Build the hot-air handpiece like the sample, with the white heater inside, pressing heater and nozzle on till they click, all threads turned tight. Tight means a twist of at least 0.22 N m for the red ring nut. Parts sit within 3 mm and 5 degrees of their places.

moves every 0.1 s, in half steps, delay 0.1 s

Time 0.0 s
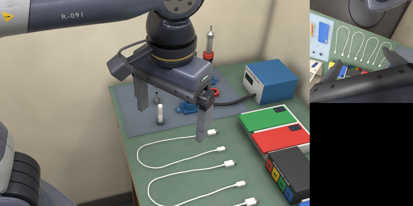C541 R501598351500600500421501562110e419533333

hold
B502503498
B507511495
B513522490
B519532484
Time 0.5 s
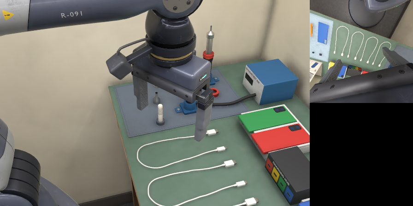C541 R500598353500600500422500563110e418533335

B525540480
B530547476
R500500504 B532551474
B533554473
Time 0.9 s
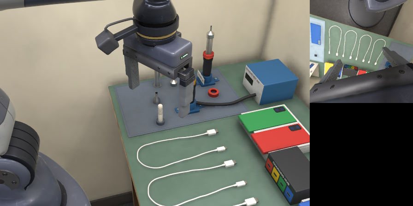C541 R494598369500600500426500568110e412533354

B534554473
B532551474
B529545477
B525539480
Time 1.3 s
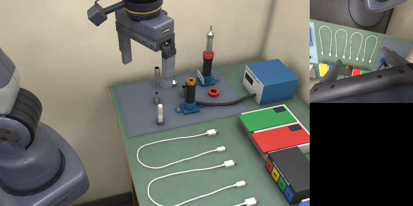C541 R489598391500600500432501574110e405533386

B520532484
B513522489
B506512494
hold
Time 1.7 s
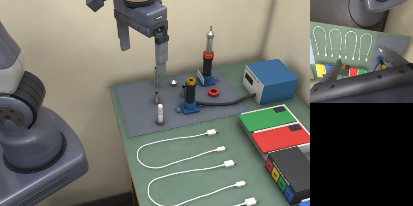C541 R487598400500600499435501576110e404533397

hold
hold
hold
R500500504500500500460
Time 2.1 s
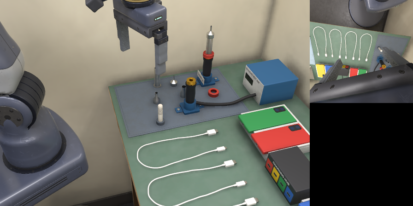C541 R487598399500600500435501576110e403533397

R505496522500500500460
R511492547500500500460
R518494579500500502460
R522500603502500502460
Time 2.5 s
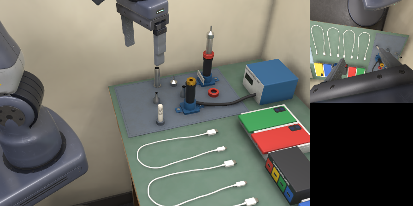C541 R489597409500600499435500576082e407532397

R524510615502498500460
R524522613500498498466
R521550597
R516578579502500500500
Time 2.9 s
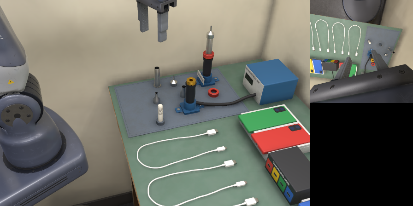C541 R494603433500600499434501576046e418532400

R511600557
R508612542
R506618530
R503620522
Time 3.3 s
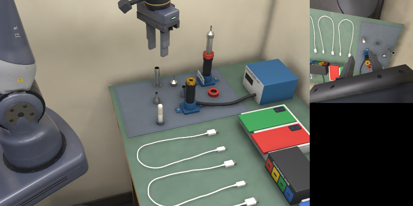C541 R496623442500600499434500576039e426533404

R503618514
R500618508500498500500
R500612504
R500604502
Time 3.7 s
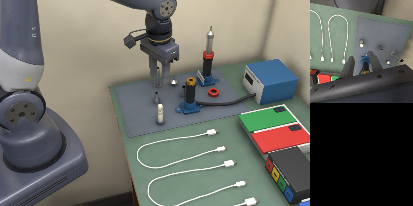C541 R496649446500600499434500575039e438537412

R500580500
R498558500
R500528498
R500508498
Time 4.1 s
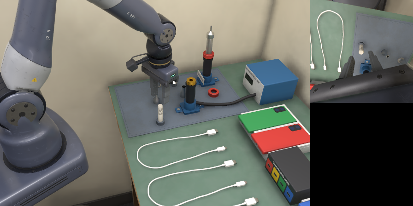C541 R496665446500600499434500575039e449542418

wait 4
R500498498
hold
R500498498
hold
hold
R498516500502500500488
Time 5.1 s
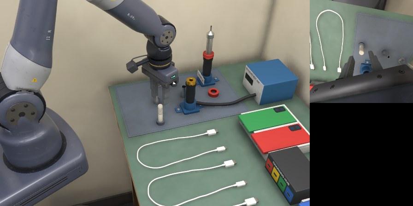C541 R497666446500600500434500575039e450543419

R498536500
R500544498
R500542498
R500538500
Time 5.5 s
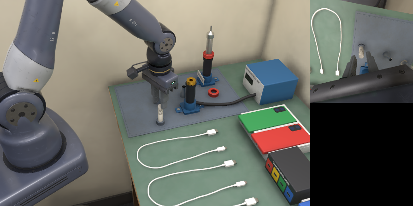C541 R497672446500600500434500575027e454545421

R500532500
R500518500
R498506498
hold
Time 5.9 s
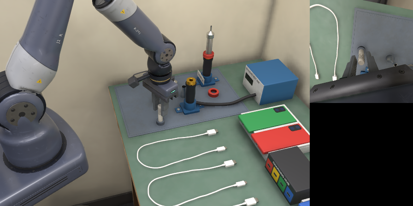C541 R497679446500600500434500575027e458549423

R500498498500500500473
hold
hold
hold
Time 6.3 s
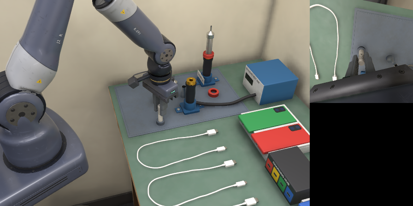C541 R497679446500600500434500575015e458549423

hold
hold
R500476500
R500450500
R502422500
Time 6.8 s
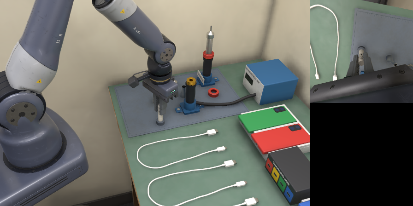C541 R497675446500600500434500575014e455546421

R504404504
R515394509
R525396517
R546412530
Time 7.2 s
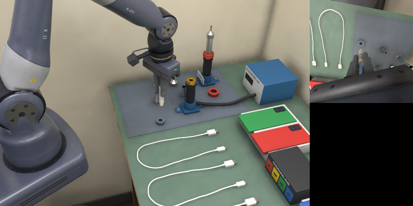C541 R499654448500600500434500575014e444539415

R566434542
R579466552
R579492554
R562506543
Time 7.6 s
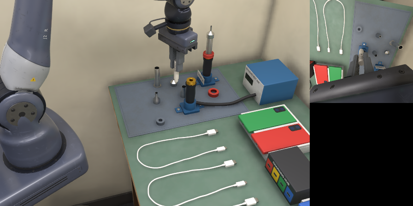C541 R513642457499600500434500575014e452544421

R544508528
R521504513
hold
hold
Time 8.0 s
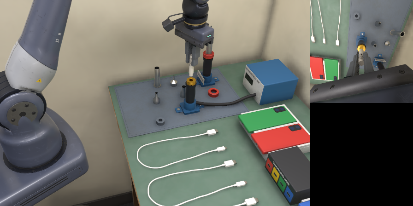C541 R521644463500600500434500575014e457548424

hold
hold
hold
R498502498
R500506498
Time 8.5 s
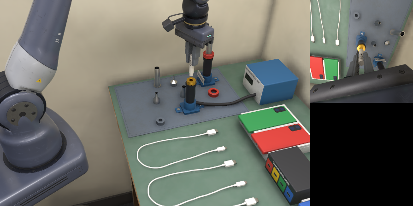C541 R521644463500600500434500575014e457548424

R500508498
R500510498
R500510500498500500500
R500510500
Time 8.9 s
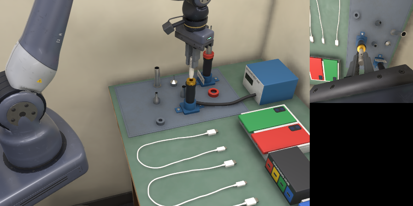C541 R521646463500600500434500575014e458549424

R500510500
R498510498
R498510498
R500510498
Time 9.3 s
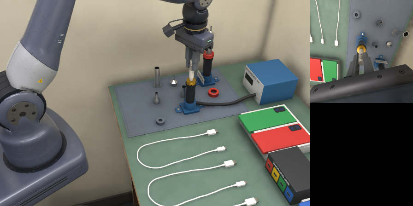C541 R521649463500600499434500575014e459549425

R500510498
R498510498
R498508498
R498510498
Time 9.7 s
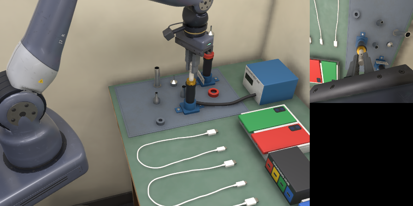C541 R521651463500600499434500575014e459550425

R500514498
R500518498500500500500
R500522498
R500526498
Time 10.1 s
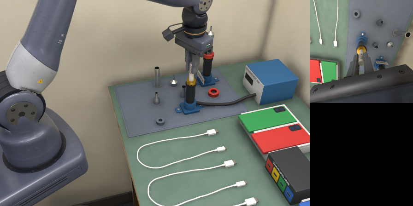C541 R521651463500600500434500575014e460550425

R502500500500500500500
R500500498
hold
hold
